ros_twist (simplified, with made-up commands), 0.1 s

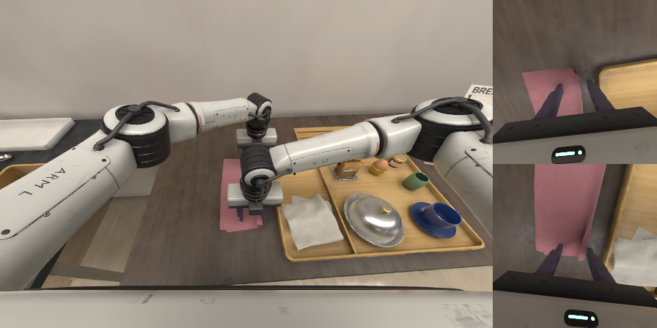R 337 -20 854, 0 0 -100, 4 -100 0, 60. L 554 -33 843, 0 0 -100, 5 -100 0, 60. Base. Head 0 52. Camera 145 0 1361, 62 0 -78, 0 -100 0

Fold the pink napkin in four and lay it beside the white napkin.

right_twist: {linear: {x: -0.002, y: -0.006, z: 0.001}, angular: {x: 0.00, y: 0.00, z: 0.00}}
right_gripper: {position: 0.060}
left_twist: {linear: {x: -0.001, y: -0.006, z: 0.012}, angular: {x: 0.00, y: 0.00, z: 0.00}}
left_gripper: {position: 0.060}
cmd_vel: {linear: {x: 0.000, y: 0.000}, angular: {z: 0.00}}
head: {pan: 0.00, tilt: 0.00}
